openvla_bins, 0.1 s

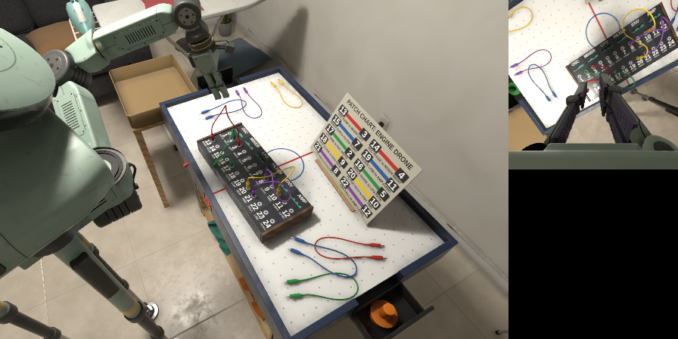R -101 -242 969, 26 61 75, -2 78 -63, 21. Base. Camera 1660, 0 -63 -78

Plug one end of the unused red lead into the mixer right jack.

128 128 128 128 128 128 44 132 116 128
